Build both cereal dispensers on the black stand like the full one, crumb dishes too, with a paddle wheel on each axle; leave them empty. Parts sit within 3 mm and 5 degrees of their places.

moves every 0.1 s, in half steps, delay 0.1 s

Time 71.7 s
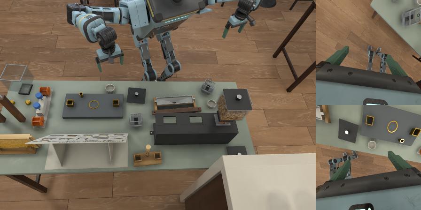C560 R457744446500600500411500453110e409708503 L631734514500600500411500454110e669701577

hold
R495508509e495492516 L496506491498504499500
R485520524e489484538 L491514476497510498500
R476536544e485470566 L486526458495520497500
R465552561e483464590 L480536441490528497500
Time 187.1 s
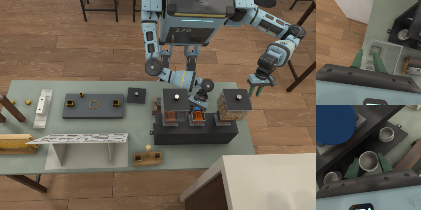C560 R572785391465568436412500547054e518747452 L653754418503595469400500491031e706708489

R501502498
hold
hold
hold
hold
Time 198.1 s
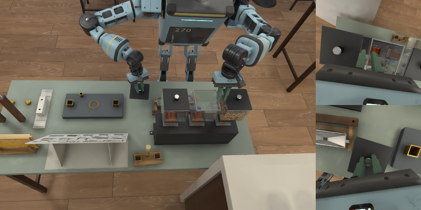C560 R501775431516594471413500451021e429715489 L589703380501595469400500495017e643674447

R550410472e529494438 L583460513
R551408475500498500500 L589470515e569484526
R551408477 L588478514e566490526
R552410480 L579484513
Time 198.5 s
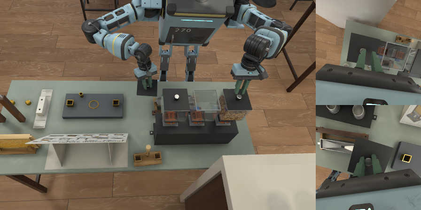C560 R512754425516595472413500450021e436714475 L608694382501595469400500495017e658671451

R553410483498498499500 L565488509
R553410486 L548492506
R553410486 L527496505
R554410484499500497500e555456444 L511498502
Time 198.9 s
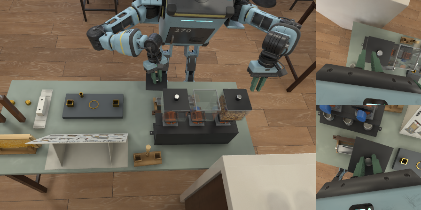C560 R523734421516594472414500449021e447708460 L620692384501595469400500495017e666672454

R557412483499498497500e556448450
R558412482e555434456
R560418478e559430461
R564418471498498499500e561422469
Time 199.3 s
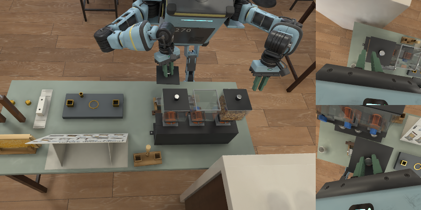C560 R536715417517594471414500449021e460694450 L621692384501595469400500495017e665672454

R565428462e565430474
R569434453498498499500
R570452442498498499500 L500502500
R572464432498496499500
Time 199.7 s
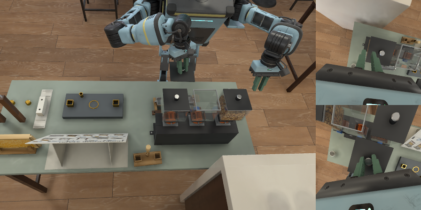C560 R550699408518594471415500447021e477682443 L621692384501595469400500495017e666672454

R571482426
R568496422498498499500
R564508422498498499500
R555516428498498499500
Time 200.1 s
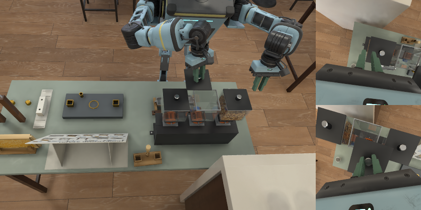C560 R566696391518594472416500446021e496679439 L621692384501595469400500495017e666672454

R543518442
R528514461
R517510475
R507506488500498500500
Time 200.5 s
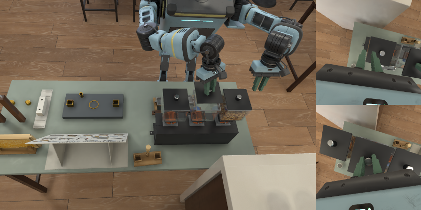C560 R574699380519594471417500445021e508679439 L621692384501595469400500495017e666672454

R501502494
R501500498
hold
hold
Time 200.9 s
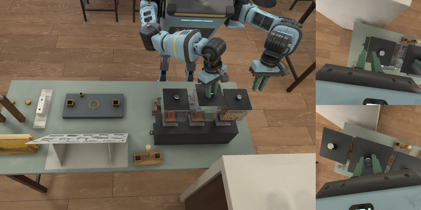C560 R575699379519594472417500444021e509679439 L621692384501595469400500495017e666672454

hold
R497514501500502500500
R495528501e480510497
R495530501
R497522501
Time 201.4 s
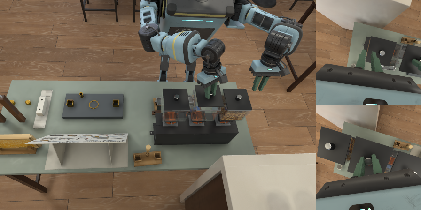C560 R574703379519594471416500445021e506681438 L621692384501595469400500495017e666671454

R500520500
R502518501
R500518500
R498514499
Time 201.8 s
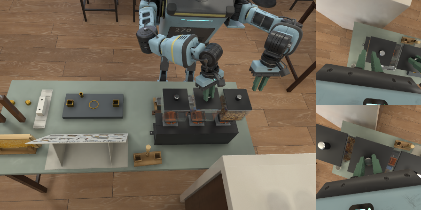C560 R574708379519594472417500445021e505683438 L621692384501595469400500495017e666672454

R500506500500502500500
hold
hold
R500504500
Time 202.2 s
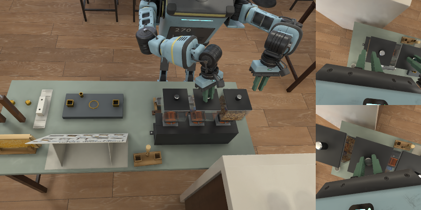C560 R574709379518594471416499445021e505684438 L621692384501595469400500495017e666672454

R500504500503500499519
hold
hold
hold
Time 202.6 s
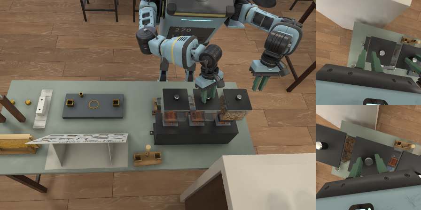C560 R574709379518594471416500445040e505684438 L621692384501595469400500495017e666672454

R500500500
R500484504500500500500
R497464510
R490440520
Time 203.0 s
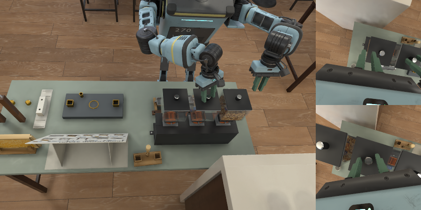C560 R574705380518594471416500445040e505682438 L621692384501595469400500495017e666672454

R481424531500500500520
R469420540
R461426542
R466444536e467470512
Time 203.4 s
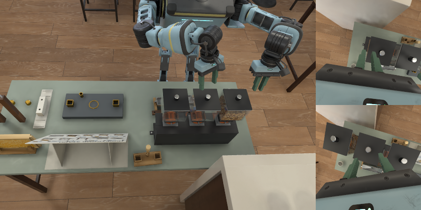C560 R568689388518594471416500446060e500674440 L621692384501595469400500495017e666672454

R477462523
R488482512
hold
hold
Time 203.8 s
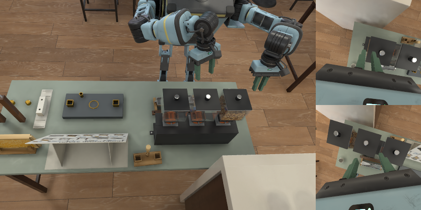C560 R565683392518594471416499446060e497671442 L621692384501595469400500495017e666672454

hold
L499494521500500500540
L496488545500500500540
L495482565500500500540
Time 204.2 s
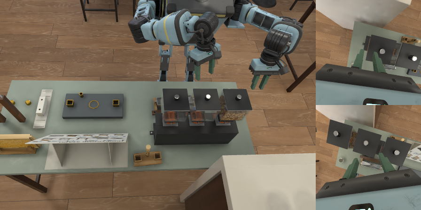C560 R565684392518594471416500446060e497671442 L621691389501595469400500495041e668671456

L495478581500500500539e539474536
L495476588e539464543
L495476586e534464544
L495482570e523470535
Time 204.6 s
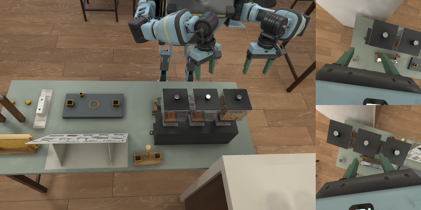C560 R565684392518594471416500446060e497671442 L620686407502595468400500495080e677665464

L496488549
L497494524
L499498506
L500500500
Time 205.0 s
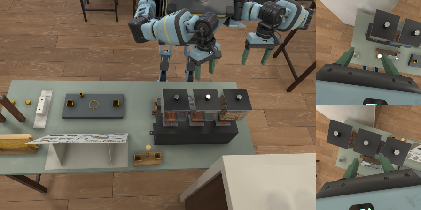C560 R565684392518594471416500446060e497671442 L620684414502595469400500495080e679663467

hold
hold
hold
hold
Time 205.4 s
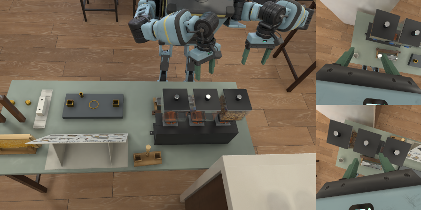C560 R565684392518594471416500446060e497671442 L620684414502595469400500495080e679663467

hold
hold
hold
hold
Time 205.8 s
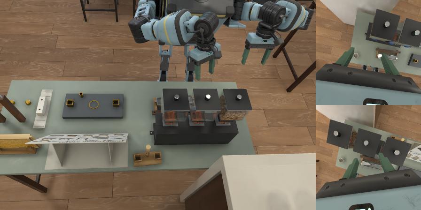C560 R565684392518594471416500446060e497671442 L620684414502595469400500495080e679663467

done
